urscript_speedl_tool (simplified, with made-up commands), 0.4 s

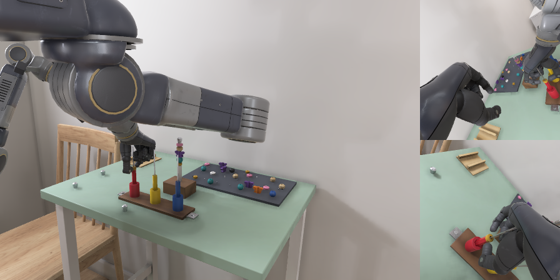R -202 309 802, 1 100 3, 26 -3 97, 13, tips 18 27 106, 18 65 107, 7 44 65, -10 41 57, -22 41 52. L -341 149 901, 44 90 4, -90 44 -8, 14, tips 15 -27 125, 15 -68 126, 6 -44 74, -10 -40 66, -22 -39 60. Base. Camera 391, 1 26 97, 100 -2 0

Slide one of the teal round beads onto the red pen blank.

right: speedl(in_tool([0.000, 0.000, -0.009, 0.00, 0.00, 0.00]), a=5)
right: rq_move(213)
right: set_thumb([-0.003, 0.001, -0.001])
right: set_index([0.000, 0.000, 0.000])
right: set_middle([0.000, 0.000, 0.016])
right: set_ring([-0.001, 0.001, 0.009])
right: set_little([0.002, -0.007, 0.012])
left: speedl(in_tool([0.000, 0.000, 0.000, 0.00, 0.00, 0.00]), a=5)
left: rq_move(218)
left: set_thumb([0.000, 0.000, 0.000])
left: set_index([0.000, 0.000, 0.000])
left: set_middle([0.000, 0.000, 0.000])
left: set_ring([0.000, 0.000, 0.000])
left: set_little([0.000, 0.000, 0.000])
set_base([0.000, 0.000, 0.000])
